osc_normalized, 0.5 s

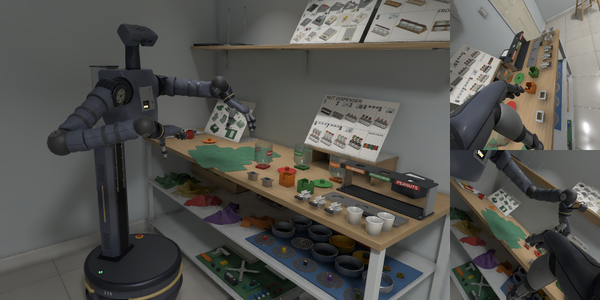R 366 -246 990, 8 49 -87, 15 85 50, 96, tips 15 -12 123, 21 106 124, 4 106 125, -13 107 122, -28 104 102. L 592 -17 1038, 0 0 -100, -100 0 0, 96, tips 15 12 123, 21 -106 124, 4 -106 125, -13 -107 122, -28 -104 102. Base. Camera 966 -1513 1354, -27 93 -26, 96 29 2

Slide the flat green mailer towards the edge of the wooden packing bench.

[0.000, 0.000, 0.000, 0.000, 0.000, 0.000, -1.00, 0.000, 0.000, 0.000, 0.000, 0.000, 0.000, 0.000, 0.000, 0.000, 0.000, 0.000, 0.000, 0.000, 0.000, 0.000, -0.001, 0.003, 0.000, 0.000, 0.000, 0.000, -1.00, 0.000, 0.000, 0.000, 0.000, 0.000, 0.000, 0.000, 0.000, 0.000, 0.000, 0.000, 0.000, 0.000, 0.000, 0.000, -0.013, -0.002, 0.510]
